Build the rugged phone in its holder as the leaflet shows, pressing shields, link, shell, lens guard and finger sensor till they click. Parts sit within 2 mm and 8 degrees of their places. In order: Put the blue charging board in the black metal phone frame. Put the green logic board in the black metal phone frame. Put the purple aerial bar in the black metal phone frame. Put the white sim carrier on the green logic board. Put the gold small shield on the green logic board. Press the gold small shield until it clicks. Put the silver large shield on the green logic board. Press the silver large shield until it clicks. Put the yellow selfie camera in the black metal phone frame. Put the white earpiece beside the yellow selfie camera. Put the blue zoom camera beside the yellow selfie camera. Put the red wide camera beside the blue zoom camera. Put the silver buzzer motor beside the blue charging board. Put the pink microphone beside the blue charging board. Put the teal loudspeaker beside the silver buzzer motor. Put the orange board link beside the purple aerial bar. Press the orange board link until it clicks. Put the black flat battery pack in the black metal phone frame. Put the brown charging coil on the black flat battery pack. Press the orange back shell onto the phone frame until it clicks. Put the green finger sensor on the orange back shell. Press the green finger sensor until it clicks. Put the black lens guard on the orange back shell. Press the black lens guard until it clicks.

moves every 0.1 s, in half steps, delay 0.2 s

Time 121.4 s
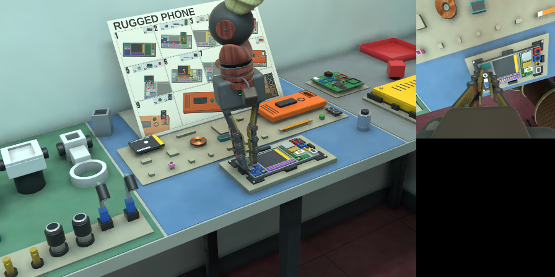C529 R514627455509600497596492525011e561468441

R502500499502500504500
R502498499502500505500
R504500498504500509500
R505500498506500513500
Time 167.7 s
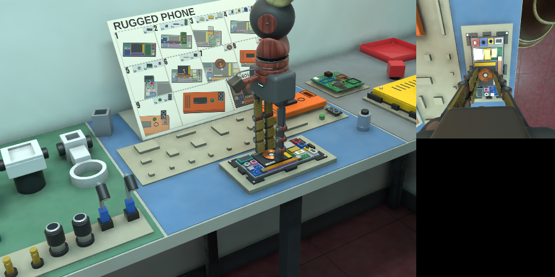C529 R527627463501600501548501412044e569463445

R504496498
hold
hold
hold
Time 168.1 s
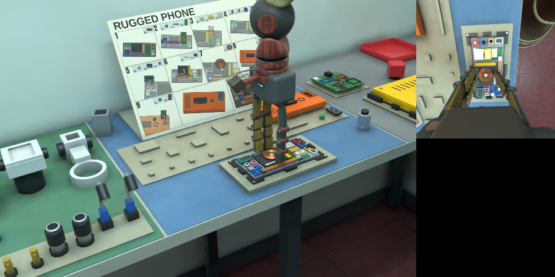C529 R527627463501600502548501412052e569462445

hold
hold
R502498499
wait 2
R502490499500500500479
R503482501
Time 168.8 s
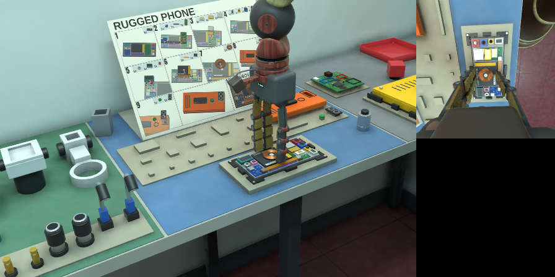C529 R527627463501600501548501412052e569463445

R506474513
R512472527
R517476554
R522484575
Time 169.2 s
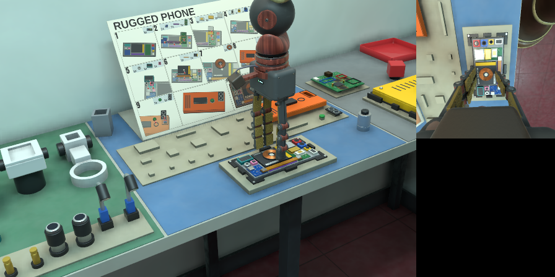C529 R528624464501600501548501412045e572460446

R527490593
R531492600498500501500
R530492605
R531494606
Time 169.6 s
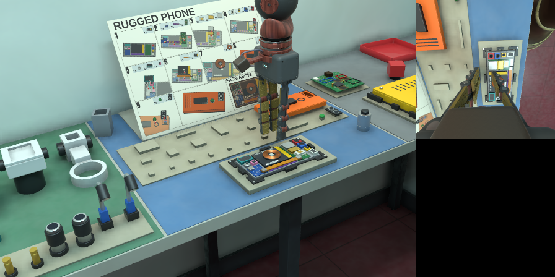C529 R532621480501600501548500412031e576460456

R529496607
R530498605
R531498602
R529498596
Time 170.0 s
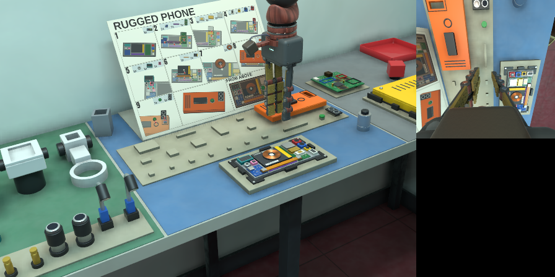C529 R537621502500600499548499412031e582463468

R525498583
R520500566
R514504542500500500500
R509506525
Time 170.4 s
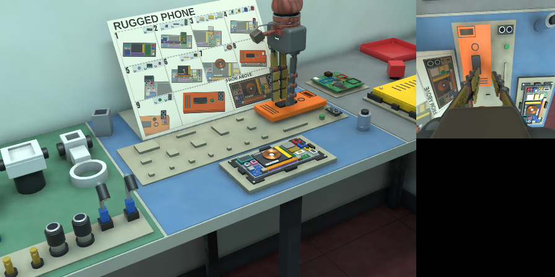C529 R543622520500600499548499412031e586466477

hold
hold
hold
hold
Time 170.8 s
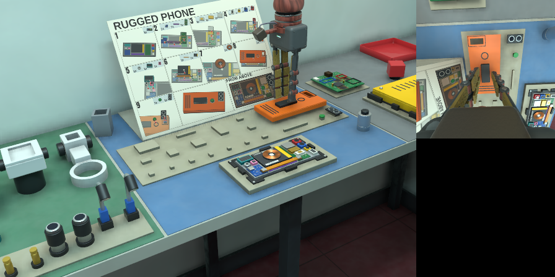C529 R544623525500600499548499412031e586468479

hold
R502504499
R502510499
R504512498
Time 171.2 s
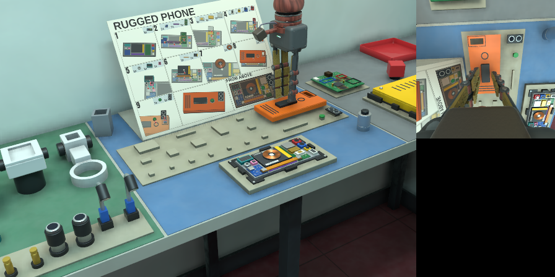C529 R544623525500600499548499412031e586468479

R502508499
R502504499
R502502499
hold
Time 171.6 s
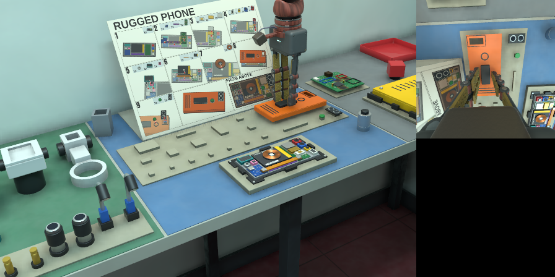C529 R544626525501600499548499412031e585470480

hold
hold
R502496499502502499487
Re491500510
hold
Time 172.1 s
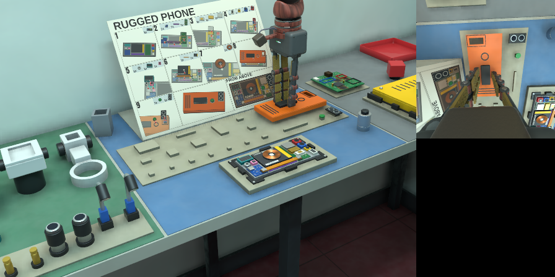C529 R544626525501600500547499412031e585470480

hold
hold
R504496498
hold
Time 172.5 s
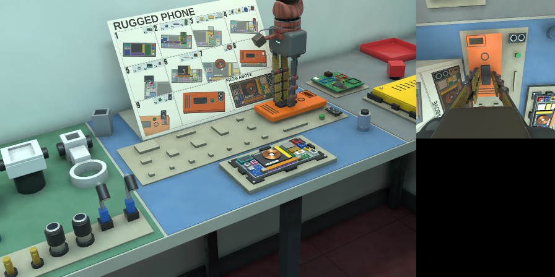C529 R544626525501600500547500412024e584470481

hold
hold
hold
hold
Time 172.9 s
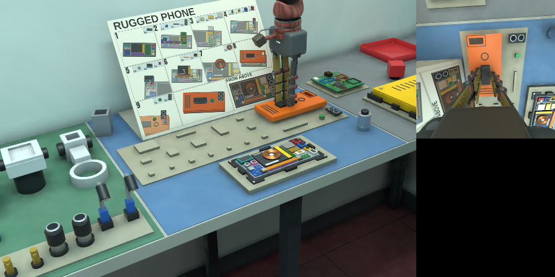C529 R544626525501600500547500412023e584470481

hold
R501488497
R500478496498498501500
R496464482
R494456466
R485458437
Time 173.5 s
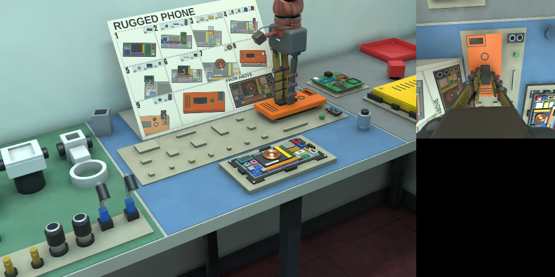C529 R543623524501600499548499412023e585468479

R479468413
R477480397
R474486391500500500500
R473492389
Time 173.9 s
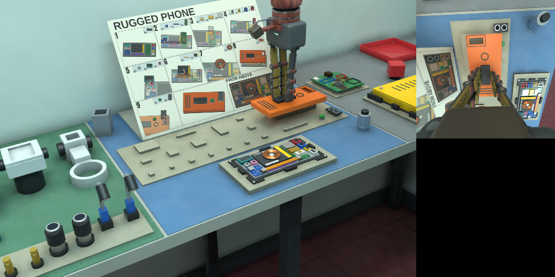C529 R539617508501600500548500412023e584460469

R473494389
R475496389
R475498389
R474502391
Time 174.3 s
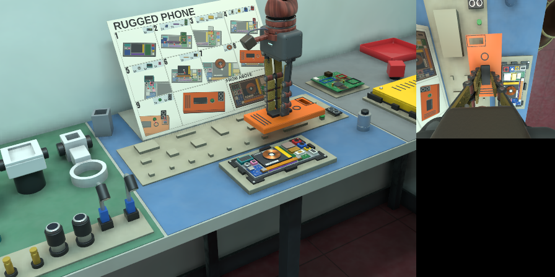C529 R534616486501600501548500412023e579456456

R475506397
R478512414500500500500
R485516435
R494518461
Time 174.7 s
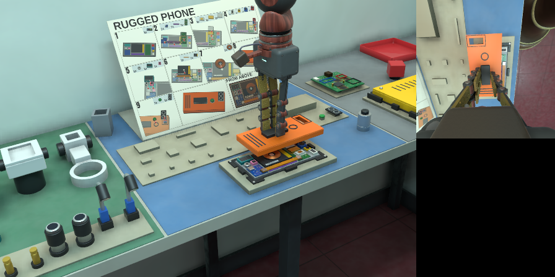C529 R528618466501600501548500412023e574456445

R497516484
R500508496
hold
hold
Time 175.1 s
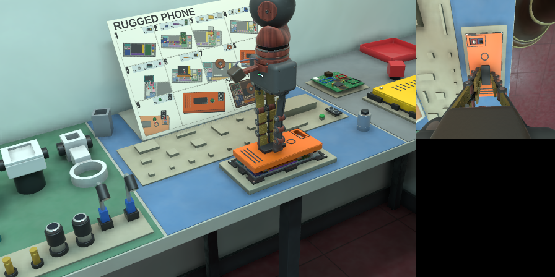C529 R527622461501600501548500412023e571459443

hold
R504498498
R504502498
hold
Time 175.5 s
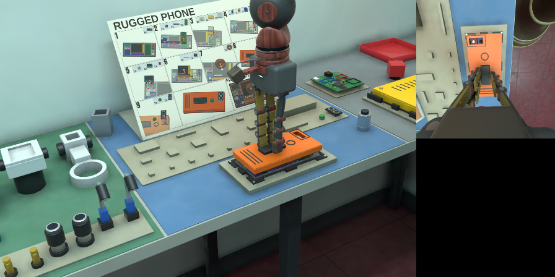C529 R527622461501600501548500412023e571458443

R502500499500502500500
R502502499
R502506499
R502506499
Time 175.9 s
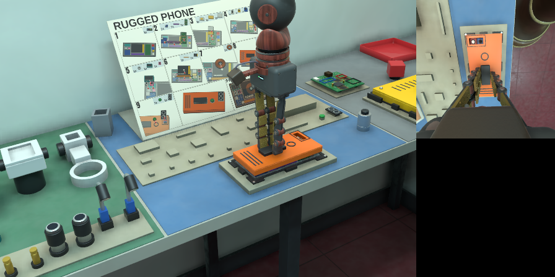C529 R527623461501600501547500412023e571459443

R502502499
R504500498
hold
R504500498
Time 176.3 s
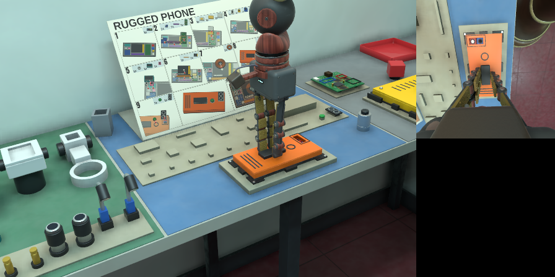C529 R527624461501600500547500412023e570460444

R502500499
R502502499
hold
hold
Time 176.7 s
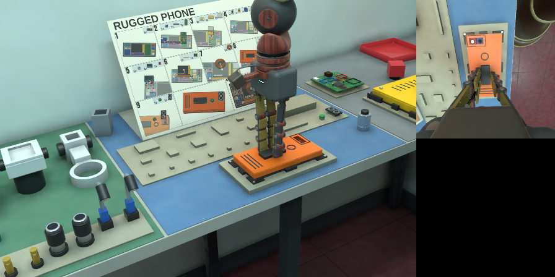C529 R527624461501600501547500412023e570460444

R502496499
R504492498500500500500
hold
R502494499
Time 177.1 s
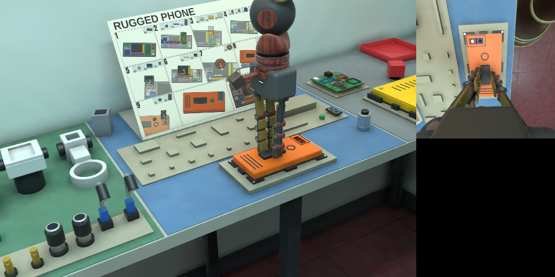C529 R527624461501600500547500412023e570461444

hold
R502498499
R502498499
hold
hold
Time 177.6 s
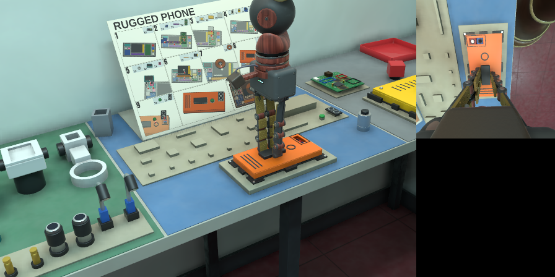C529 R527624461501600500547500412023e570461444

hold
R502498499
R502500499
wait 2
R504504498
R504512498
R504520498
R504528498
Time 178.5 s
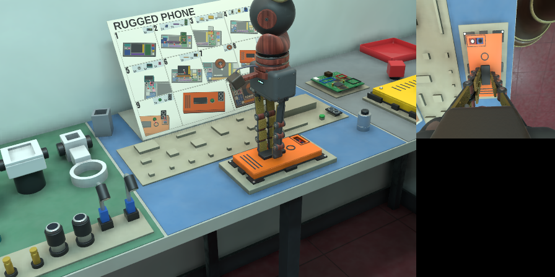C529 R527625461501600500547500412023e570461444

R504530498
hold
hold
R504512498500500500518
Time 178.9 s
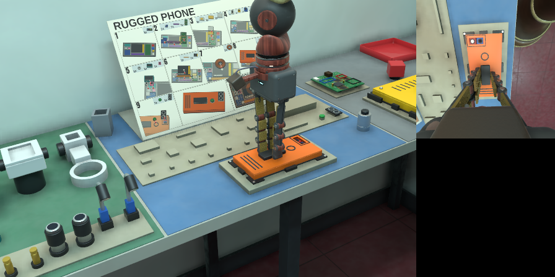C529 R527625461501600500547500412024e569462444

R504498498
R504496498
hold
hold
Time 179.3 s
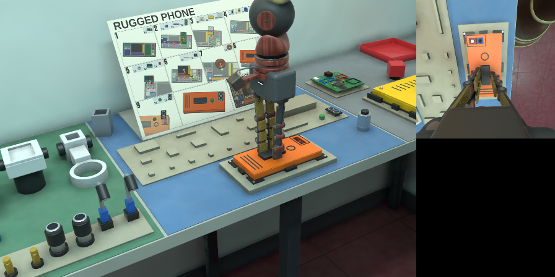C529 R527625461501600500547499412023e569461444

hold
R504496498
hold
hold
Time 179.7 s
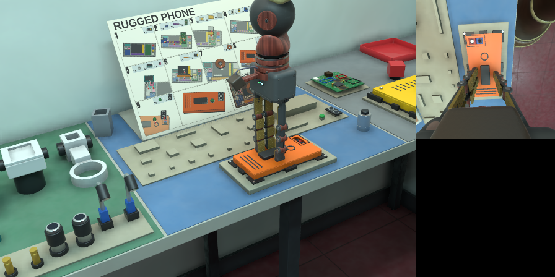C529 R527625461501600500547500412042e570461444

R502488499500500500481
R504480500
R511476510500502500500
R522480525500506500500
R535484546500510500500
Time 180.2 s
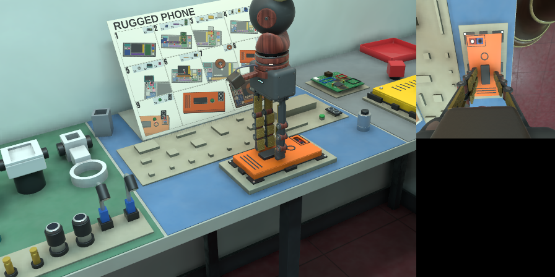C529 R527623461501600500547500412041e571459444

R550490563500514500500
R560494577500518500500
R567496584500522500500
R568496586501522502500
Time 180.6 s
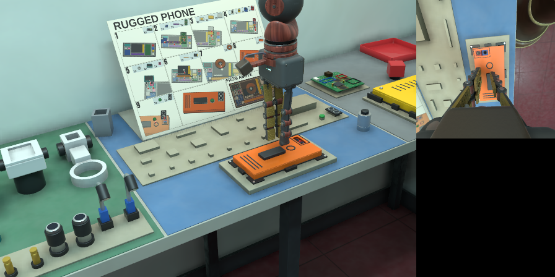C529 R535621471501600500540499408023e577457451

R569498588503522501500
R567498589502522499500
R567500589502522499500
R565504585502520499500
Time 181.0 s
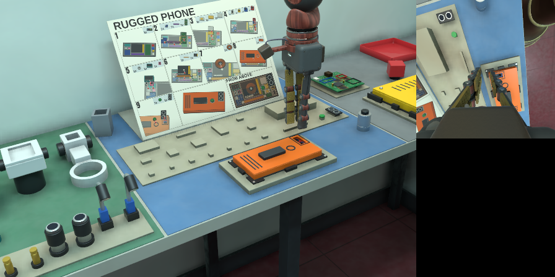C529 R548621488500600500526500403023e586457462

R563508579502518499500
R553514566502516499500
R539520550502512499500
R523522527502506499500
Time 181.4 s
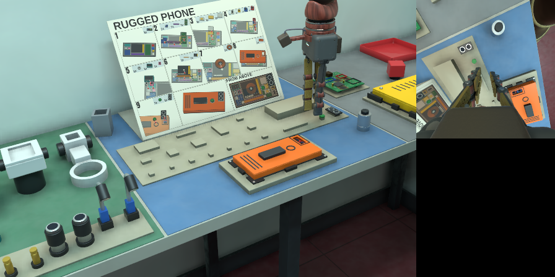C529 R560622505500600499512499401023e593459473

R509518511
R504510500
R502500499500502500500
hold
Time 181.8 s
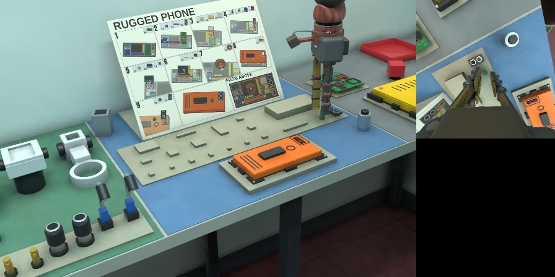C529 R564627511500600499508499400023e593462477

hold
hold
R502504499
R502508499
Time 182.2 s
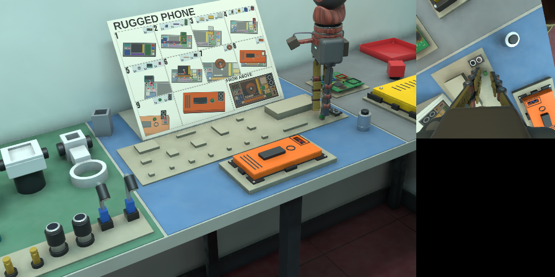C529 R564627511500600499507499400023e593462477

R504512498502498499500
R502508499
R501506497
hold
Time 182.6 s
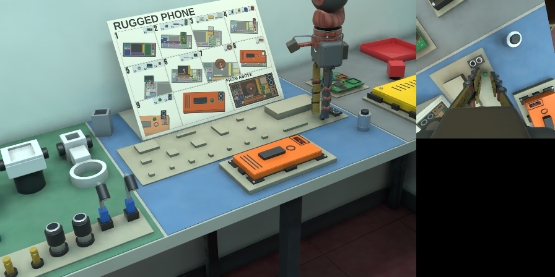C529 R564630511501600500508500400023e592464478

hold
hold
R504496498500500500488
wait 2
R502498499
hold
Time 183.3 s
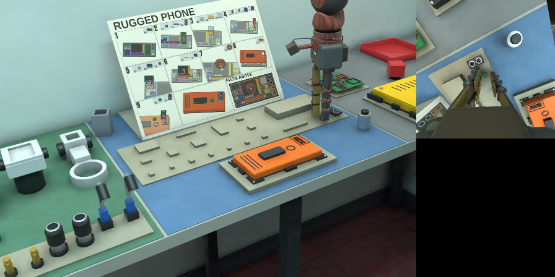C529 R564630511501600500508500400023e592465478

hold
hold
hold
hold
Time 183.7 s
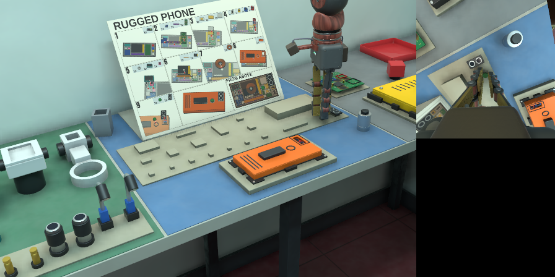C529 R564630511501600500508500400012e592465478

hold
R502488499
R500478496
R493468484
R484466468
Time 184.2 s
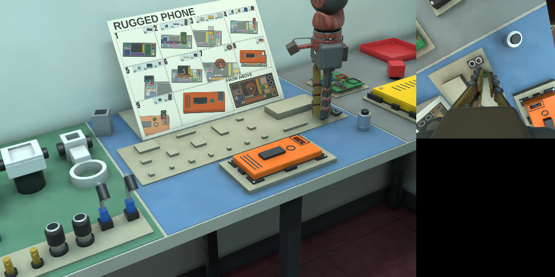C529 R564629510501600500508500400012e592463477

R470468447499500498500
R461476430498500496500
R451484417498500495500
R448490411498500495500
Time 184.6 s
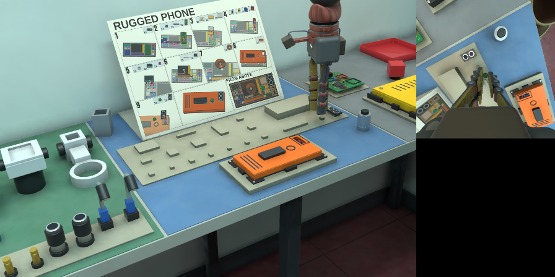C529 R559623501502600500508500400012e590459469

R450494411
R452496410498500496500
R451498412497500497500
R451498419497500497500
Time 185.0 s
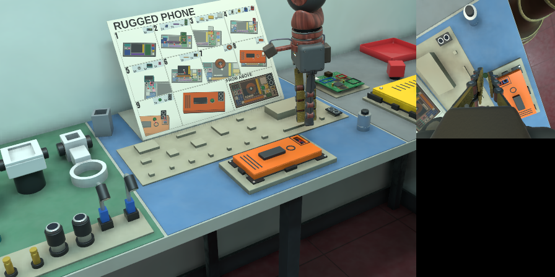C529 R548622483506600500508499400012e582458458

R459500431
R469502444499500498500
R481504462
R490504478
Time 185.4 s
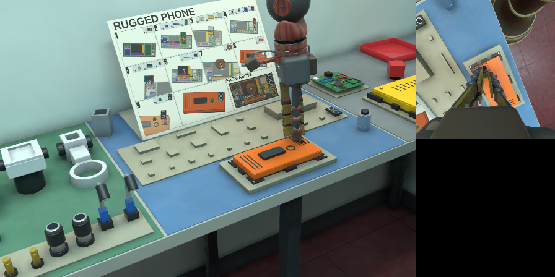C529 R539623469509600499508498400012e575459449

R498502490498500501500
Re479504511
hold
hold
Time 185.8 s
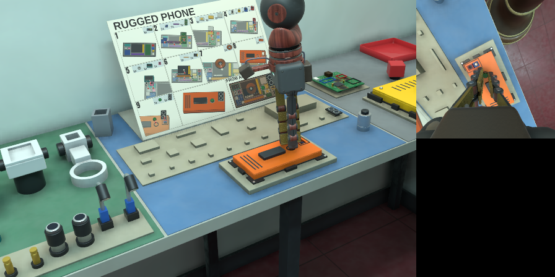C529 R538624466509600498508498400012e573460448

R502498499
hold
R503500501
R503502501
R502502499
R502500499
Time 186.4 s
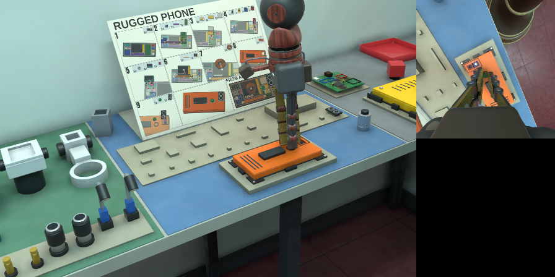C529 R538624466509600498508498400012e572460449

R504500498
R504500498499502503500
R502498499500502504500
R502498499501500508500
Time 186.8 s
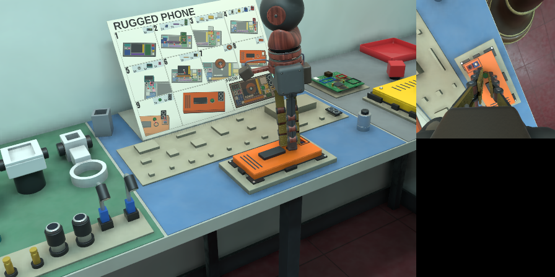C529 R538625466509600498508498400012e572460449

R502500499505500511500
R504498498505500511500
hold
R502498499
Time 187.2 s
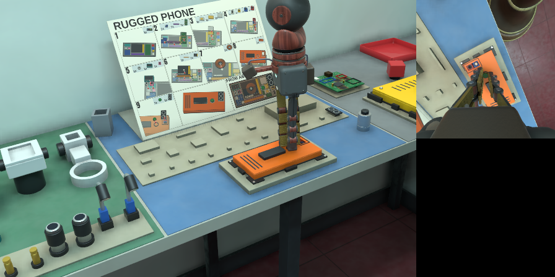C529 R538625466503600500507500400012e574459449

hold
hold
R502498499500500500507
hold
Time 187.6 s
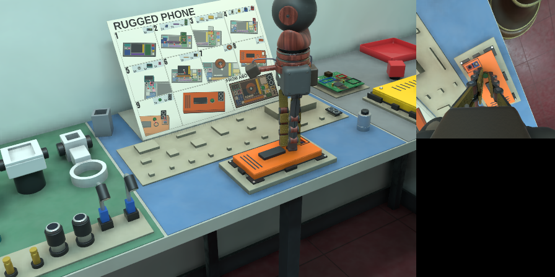C529 R538625466501600500507500400012e574459449

hold
hold
hold
hold
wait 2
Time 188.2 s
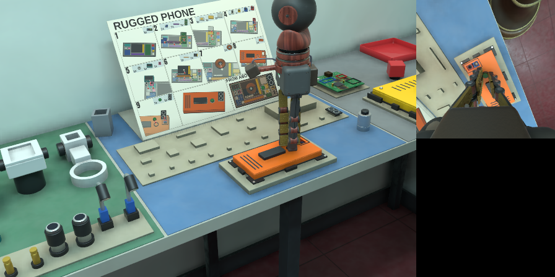C529 R538625466501600500507500400019e574459449

hold
hold
R502490499501500502490
R502482499501500502490
R503482501498500501481
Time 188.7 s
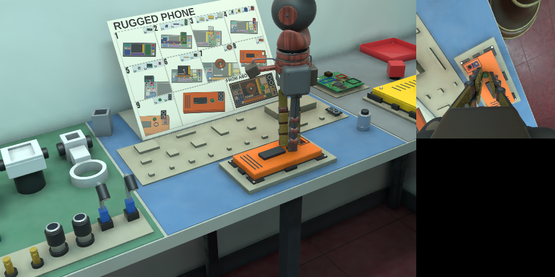C529 R538625466501600500507500400019e574459448

R504492500498500501500
hold
hold
hold
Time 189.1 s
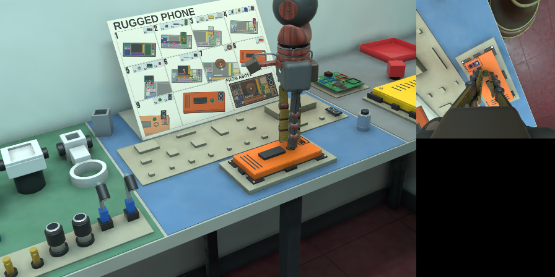C529 R538623467501600500507500400008e576457449

hold
hold
hold
hold
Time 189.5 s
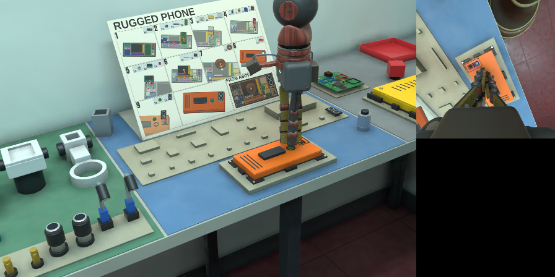C529 R538623467501600500507500400000e576457448

R504500498
R504504498
R504508500
R503508501
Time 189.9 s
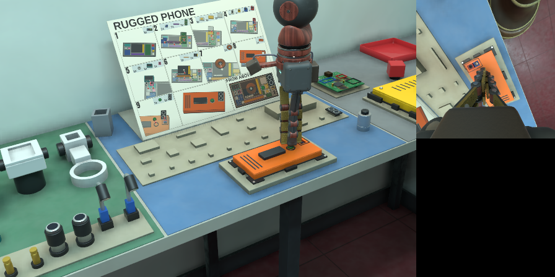C529 R538624466501600500507500400000e575458449

R502506499
R502508499
hold
hold
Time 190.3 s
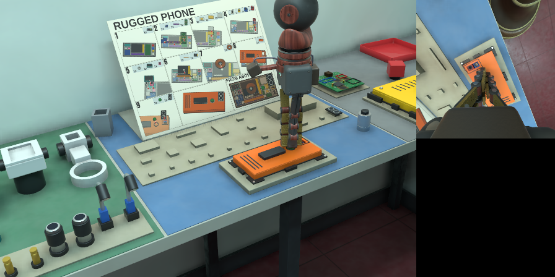C529 R538625467500600500507500400000e575459449

R502502499
R502498499
R502492499
R502488499
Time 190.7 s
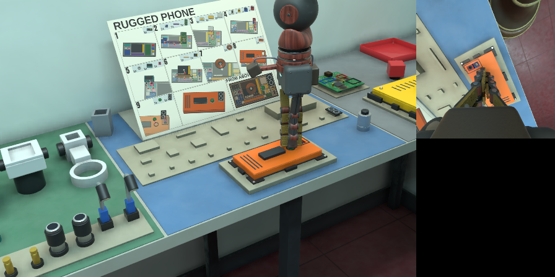C529 R538625467501600500507500400000e575459449

hold
hold
hold
hold
